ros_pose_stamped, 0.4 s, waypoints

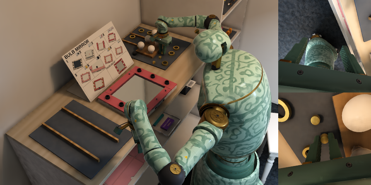R 494 -524 814, 0 1 -100, 92 -40 0, 17. L 425 314 930, 1 0 -100, 49 -87 1, 72. Base. Camera 141 1133 2029, 22 -70 -68, -96 -26 -5
right_pose: {position: {x: 0.4943, y: -0.5243, z: 0.8142}, orientation: {x: -0.837, y: -0.547, z: -0.002, w: 0.003}}
right_gripper: {position: 0.0168}
left_pose: {position: {x: 0.4249, y: 0.3144, z: 0.9295}, orientation: {x: 0.967, y: 0.253, z: 0.006, w: 0.003}}
left_gripper: {position: 0.0720}
base: {forward: 0.0000, left: 0.0000, turn_left: 0.000}

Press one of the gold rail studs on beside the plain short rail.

right_pose: {position: {x: 0.5182, y: -0.4790, z: 0.8599}, orientation: {x: -0.837, y: -0.548, z: -0.001, w: 0.003}}
right_gripper: {position: 0.0000}
left_pose: {position: {x: 0.4249, y: 0.3145, z: 0.9295}, orientation: {x: 0.967, y: 0.253, z: 0.006, w: 0.004}}
